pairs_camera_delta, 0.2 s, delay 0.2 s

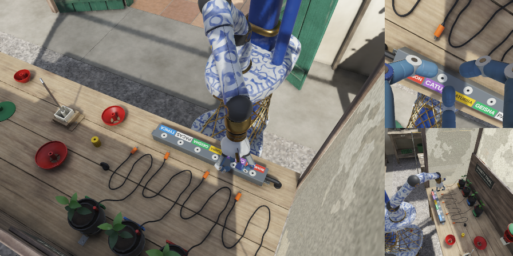R 135 129 939, 4 72 69, -87 -31 38, 31, tips 0 -24 132, 20 11 133, -20 11 132. Base. Camera 1805, -4 -55 -83

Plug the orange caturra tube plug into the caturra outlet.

position x=+22 y=+69 z=+39 rotation rx=+9.7 ry=+0.2 rz=-1.1 grip=+1 thumb thumb_x=+0 thumb_y=+0 thumb_z=+1 index index_x=+0 index_y=+0 index_z=+0 middle middle_x=+0 middle_y=+0 middle_z=+1 | base forward=+0 left=+0 turn_left=+0.0
